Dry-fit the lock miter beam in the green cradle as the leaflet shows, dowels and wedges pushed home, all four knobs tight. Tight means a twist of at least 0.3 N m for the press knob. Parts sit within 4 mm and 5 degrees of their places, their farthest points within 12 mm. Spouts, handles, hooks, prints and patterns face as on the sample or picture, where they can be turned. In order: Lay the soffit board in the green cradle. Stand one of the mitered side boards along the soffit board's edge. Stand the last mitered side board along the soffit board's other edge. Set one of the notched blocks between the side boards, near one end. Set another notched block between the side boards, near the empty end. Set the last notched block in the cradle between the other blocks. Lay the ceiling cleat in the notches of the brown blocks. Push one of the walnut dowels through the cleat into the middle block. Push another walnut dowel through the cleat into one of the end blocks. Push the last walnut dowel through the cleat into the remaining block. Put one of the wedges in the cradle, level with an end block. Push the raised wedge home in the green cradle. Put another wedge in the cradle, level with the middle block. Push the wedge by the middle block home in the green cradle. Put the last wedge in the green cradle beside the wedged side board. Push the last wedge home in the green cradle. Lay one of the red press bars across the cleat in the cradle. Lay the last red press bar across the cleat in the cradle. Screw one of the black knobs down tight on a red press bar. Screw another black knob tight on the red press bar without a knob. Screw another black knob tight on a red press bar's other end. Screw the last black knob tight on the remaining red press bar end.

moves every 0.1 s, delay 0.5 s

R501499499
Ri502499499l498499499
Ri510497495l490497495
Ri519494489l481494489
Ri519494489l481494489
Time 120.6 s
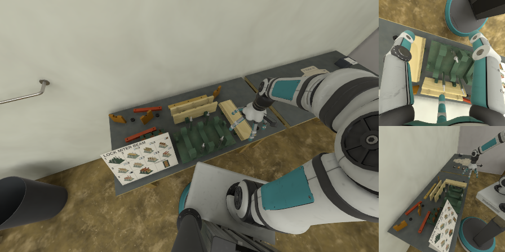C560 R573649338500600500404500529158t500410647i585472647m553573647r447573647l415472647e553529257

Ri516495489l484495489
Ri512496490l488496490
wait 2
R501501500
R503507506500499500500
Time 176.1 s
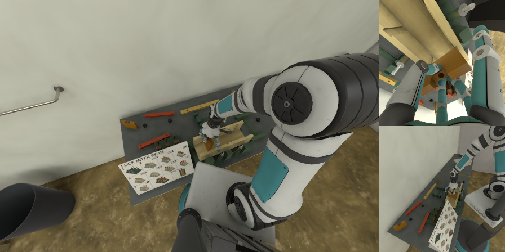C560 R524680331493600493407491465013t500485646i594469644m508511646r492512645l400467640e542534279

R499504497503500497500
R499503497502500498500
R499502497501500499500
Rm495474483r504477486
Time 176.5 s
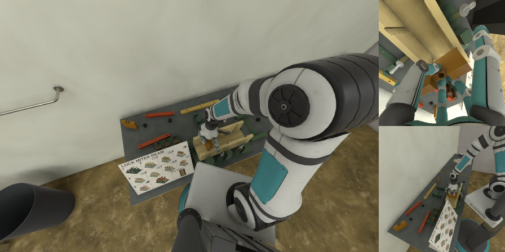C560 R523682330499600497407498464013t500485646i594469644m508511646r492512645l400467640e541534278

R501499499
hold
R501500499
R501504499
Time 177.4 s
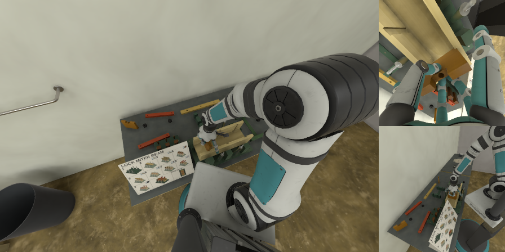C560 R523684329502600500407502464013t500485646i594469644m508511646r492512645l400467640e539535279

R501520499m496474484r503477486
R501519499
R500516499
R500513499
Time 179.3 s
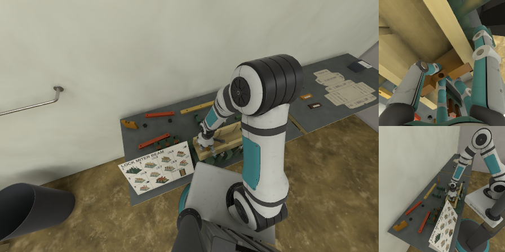C560 R522704329502600500407502465013t500484646i594469644m508512646r492512645l400467640e533546296

Rt500493499i506498496m506507499r494506500l496499497
Rt500490500i511497493m509510500r492509501l494498495
Rt500493501i514495490m506507501r494507502l491497493
Rt500498501i513496490r497504501l491497492
Ri509497492
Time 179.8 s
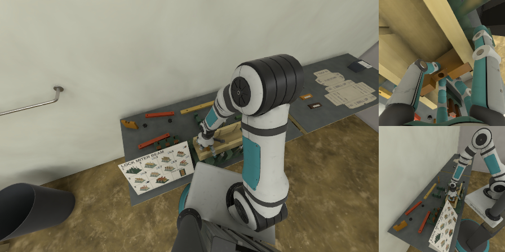C560 R522704329502600499407502464018t500481646i594469644m509513646r491513645l400467640e533546296

R500498499i506498495l496498496
R500489498i504499497
R501478498l498499498
R501465498
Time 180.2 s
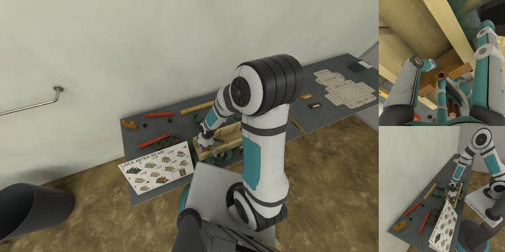C560 R522704329502600499407502464037t500473647i606465635m516521646r485521646l392465634e533546296

R501457499i501500499l499500499
R501454499
R501457499
R500467499
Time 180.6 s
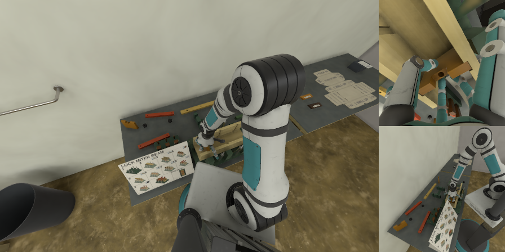C560 R522701329502600500407502464037t500474647i613463629m516522647r484521646l388463630e534543292

R500479500
R501489500
hold
hold
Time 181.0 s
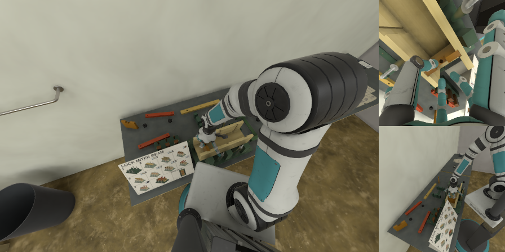C560 R522683329502600500407502465037t500474647i611464631m516522647r484521646l387463629e540534276

hold
hold
hold
R501500499
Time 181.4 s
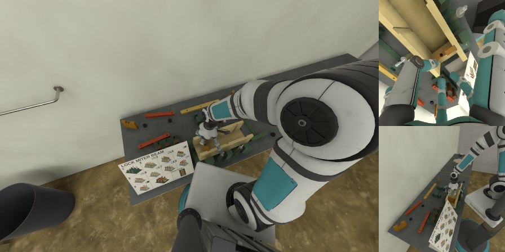C560 R522675329502600500407502464037t500474647i611464631m516522647r484521646l387463629e542532271

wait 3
B502498500
B507492500
B515484500
B523475500
B530467500
B536460500
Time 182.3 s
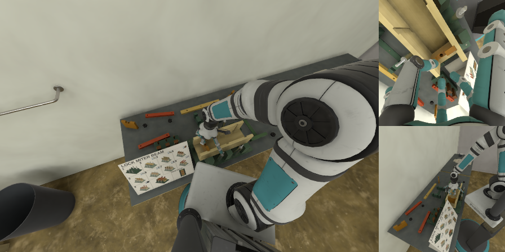C560 R523676329502600500407502464037t500474647i611464631m516522647r484521646l387463629e542532271

B541456500
B544453501
B545452501
R500500500 B545451500
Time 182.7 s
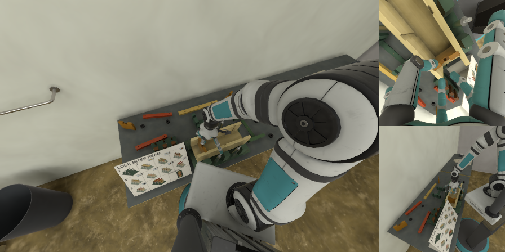C560 R523675329502600500407502464037t500474647i611464631m516522647r484521646l387463629e546532272

B543453500
B541456500
B537460500
B531466500
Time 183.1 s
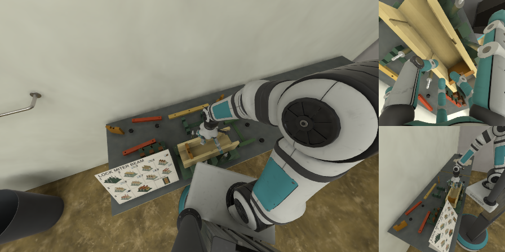C560 R523676329502600500407502465037t500474647i611464631m516522647r484521646l387463629e545532273

B524473500
B517482500
B509490500
hold
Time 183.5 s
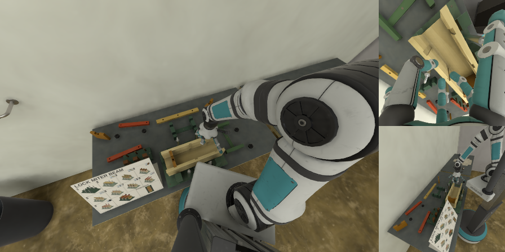C560 R522676329502600499407502465037t500474647i611464631m516522647r484521646l387463629e543532272

hold
hold
hold
hold
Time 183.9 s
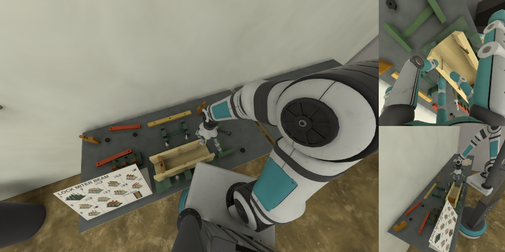C560 R522676329502600499407501464037t500474647i611464631m516522647r484521646l387463629e541532271

hold
hold
hold
R501501509500501500500t500498500m500501500r499501500
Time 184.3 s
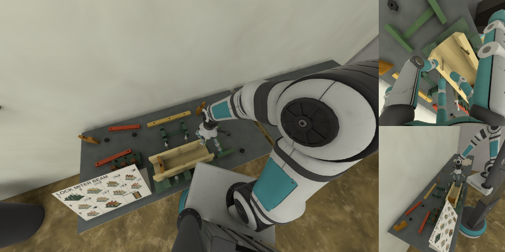C560 R522676329502600500407502464037t500474647i611464631m516522647r484521646l387463629e542532271

R501504520500503500500t500497500m501502500r499502500
R501507533500507500500
R501508543500512500500
R500510551501516501500
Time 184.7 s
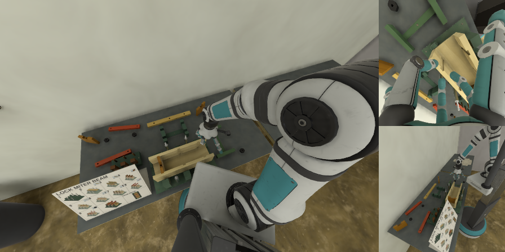C560 R522676329502600500407502465037t500474647i611464631m516522647r484521646l387463629e542532271

R500511554501518501500
R501511555501519500500
R501511555501519500500
R501511555501519500500
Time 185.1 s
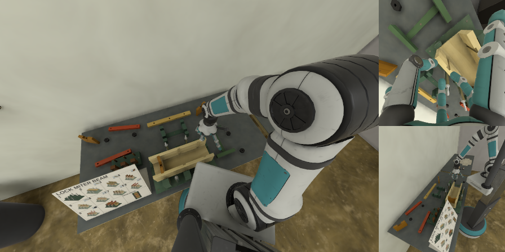C560 R522678340502600499404502472041t500471647i611464631m517523647r484523646l387463629e540536282

R500511555501519500500
R500512555501519500500
R500513554501519501500
R501514554502519501500
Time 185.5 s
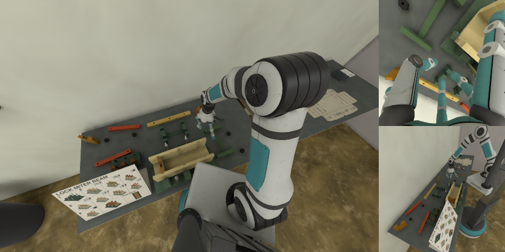C560 R522684366501600499400501502042t500471647i611464631m517523647r483523646l387463629e538546299

R501515553502519500500
R500517552501518500500
R500519550501518500500
R500522543502515500500
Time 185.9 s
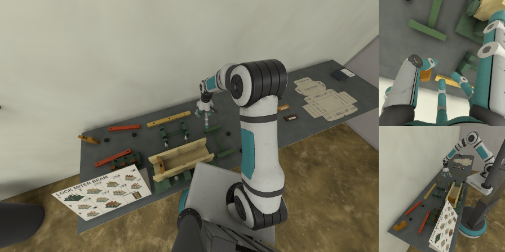C560 R522689387501600498404501526042t500471647i611464631m517523647r483523646l387463629e537561314

R500523534502510500500
R500520520501505501500
R501516508
R501509501
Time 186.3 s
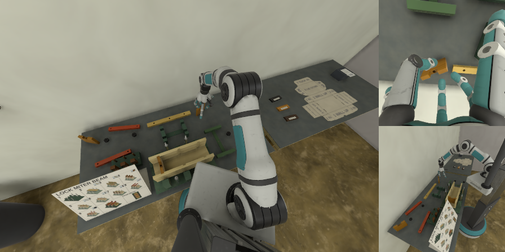C560 R522697413501600498416501555042t500471647i611464631m517523647r483523646l387463629e537583326

hold
R500499498501500500500
hold
hold
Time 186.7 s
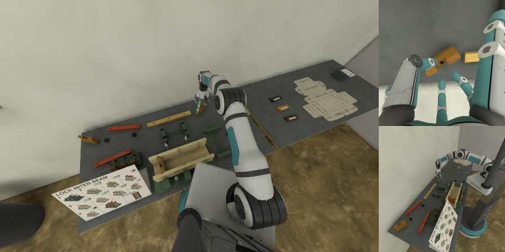C560 R522706422500600499422501563042t500471647i611464631m517523647r483523646l387463629e537600331

hold
hold
hold
R501498498
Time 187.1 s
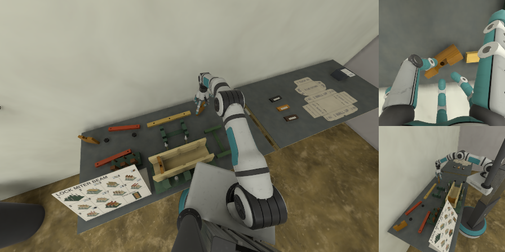C560 R522708423500600500422500563042t500471647i611464631m517523647r483523646l387463629e537600332

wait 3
R500506499
R500513499
R500518499500501500500
R500518499
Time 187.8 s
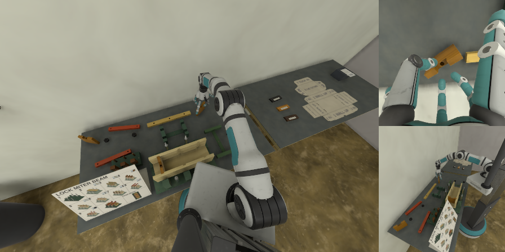C560 R522707423500600500422500563042t500471647i611464631m517523647r483523646l387463629e537600332

R501517498
R501513498
R501510499
R501508499
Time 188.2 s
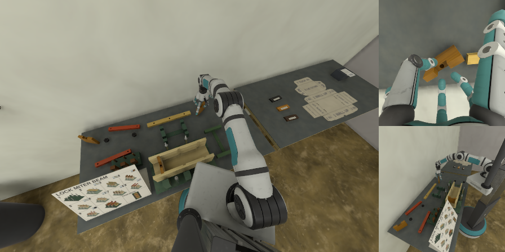C560 R522712423500600500422500563042t500471647i611464631m517523647r483523646l387463629e537604332

R501504498
hold
hold
Rt500502500m499499500r501499500
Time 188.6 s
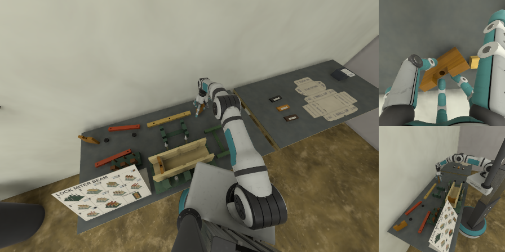C560 R522720423500600500423500563042t500471647i611464631m517523647r483523646l387463629e536609333

Rt500506500m497496500r503496500
hold
Rt500506500m497496500r503496500
Rt500506500m497496500r503496500
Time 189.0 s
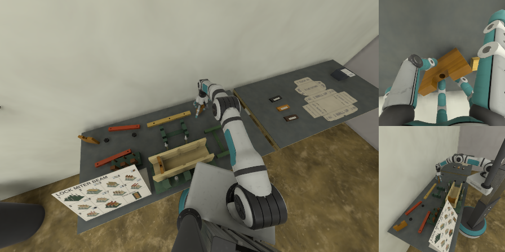C560 R522720423500600500423500563041t500471647i611464631m517523647r483523646l387463629e536610333

Rt500506500m497496500r503496500
Rt500506500m497496500r503496500
Rt500506500m497495500r503496500
Rt500506500m497495500r503496500
Rt500501500m498497500r500499500
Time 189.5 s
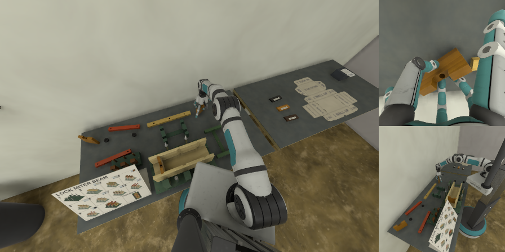C560 R522720423500600500423500563028t500480647i611464631m513518647r487518647l387463629e536610333

Rt500512493i500500499m494491494r506491494l502501502
Rt500523484i497501502m488483487r512483487l505502504
R500498499t500531476i494502505m484477480r516477481l506502505
R500490498t500529477i494502505l506502505
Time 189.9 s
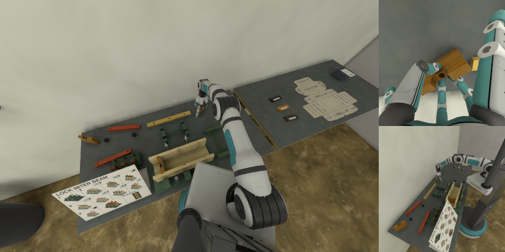C560 R522720423500600500423500563020t500485648i611464631m511515648r489515647l387463629e536610333

R500481495501499500500t500529478i496501503l506502505
R500471486501497500500i498501502m487477483r512477484l506502505
R500467475500494500500i499500501m488477483l506502504
R500465465500491501500l506502504
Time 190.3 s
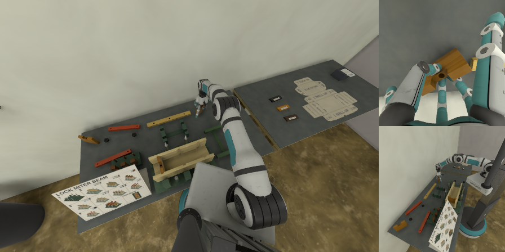C560 R522720423500600500423500563015t500487646i606466635m508514646r492514645l391465632e536610333

R500467459500488502500i499500500r512477483l506502504
R499469457500486502500m489476483l507502504
R499472455500486501500l507502504
R499473454500486501500r511476483l507502504
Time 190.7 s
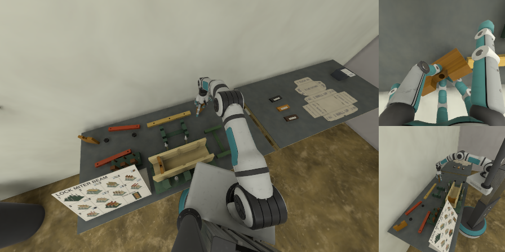C560 R522711417500600501420500560014t500487646i601468640m507514646r492514645l398467637e536595330

R499473454499486502500l506502503
R499474453499486502500
R499475453499486502500
R499475453499486502500
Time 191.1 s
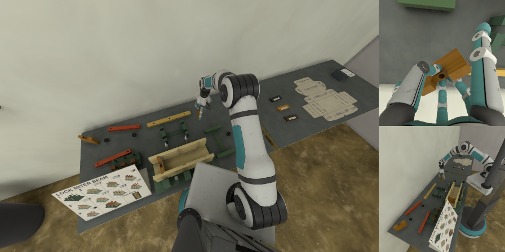C560 R521698400497600501410497544014t500487646i596469643m508514646r492514645l405469642e537571321

R500476454499486502500
R499477453499486501500m490475482r510476483
R499477452499486501500
R499477452499486502500
